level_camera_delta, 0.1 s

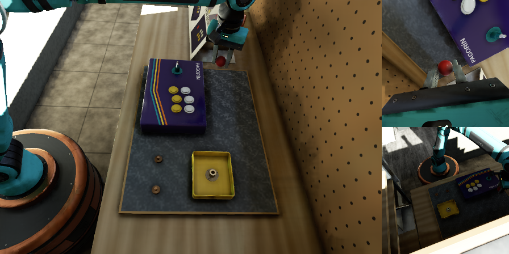R 135 466 582, 0 100 0, -94 0 35, 33. Camera 600, 6 83 56, 100 -8 0

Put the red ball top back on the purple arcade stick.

R459490506500428501491
